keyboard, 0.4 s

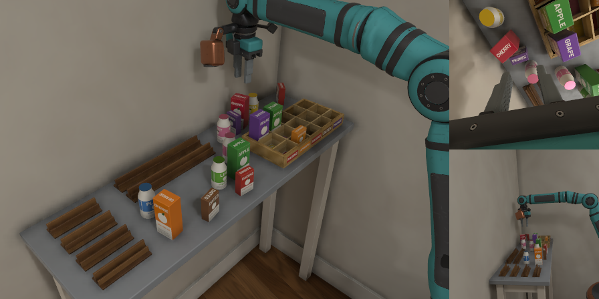R 55 488 1053, 0 100 0, 56 0 -83, 37. Camera 685, 0 58 81, 100 0 0

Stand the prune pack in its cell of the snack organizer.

> a16 f59 w2 q4 z16
